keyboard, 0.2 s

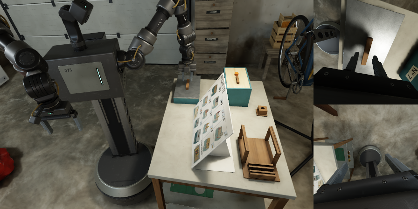R -415 536 536, 0 100 0, -100 0 -4, 110. L 125 740 1118, 0 100 0, 98 0 -19, 40. Base. Camera 846, -7 64 77, 99 10 0

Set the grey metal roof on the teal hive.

L> a1 f13
